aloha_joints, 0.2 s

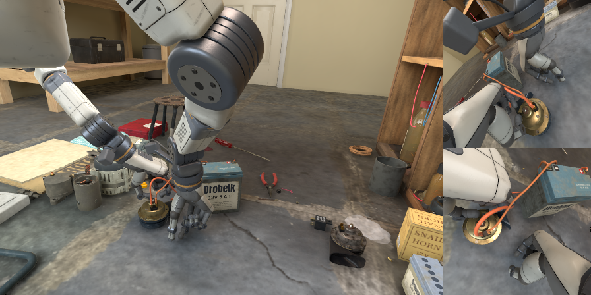R joints 45 9 -116 68 42 -44 63, 258 3 27, -45 -19 -87, 76 43 -48, 10, tips 15 29 125, 15 64 125, 6 44 74, -10 40 66, -21 39 59. L joints -13 37 -57 96 -40 -41 84, 240 125 55, 5 -1 -100, -99 16 -6, 6, tips 18 -32 106, 18 -63 108, 6 -43 74, -10 -40 66, -21 -39 60. Torso joints 21. Camera 116 -474 441, 43 83 -37, 89 -44 4
[-0.233, 0.651, -0.988, 1.677, -0.705, -0.708, 1.460, 0.07, 0.018, -0.032, 0.106, 0.018, -0.063, 0.108, 0.006, -0.043, 0.074, -0.010, -0.040, 0.066, -0.021, -0.039, 0.060, 0.778, 0.155, -2.022, 1.192, 0.726, -0.768, 1.096, 0.10, 0.015, 0.029, 0.125, 0.015, 0.064, 0.125, 0.006, 0.044, 0.074, -0.010, 0.040, 0.066, -0.021, 0.039, 0.059, 0.021]

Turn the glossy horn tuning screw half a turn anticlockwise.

[-0.237, 0.654, -0.988, 1.678, -0.709, -0.706, 1.462, 0.06, 0.017, -0.033, 0.106, 0.018, -0.062, 0.107, 0.006, -0.044, 0.074, -0.010, -0.041, 0.066, -0.021, -0.039, 0.060, 0.789, 0.168, -2.019, 1.190, 0.744, -0.759, 1.074, 0.10, 0.015, 0.029, 0.125, 0.015, 0.064, 0.125, 0.006, 0.044, 0.074, -0.010, 0.040, 0.066, -0.021, 0.039, 0.060, 0.021]
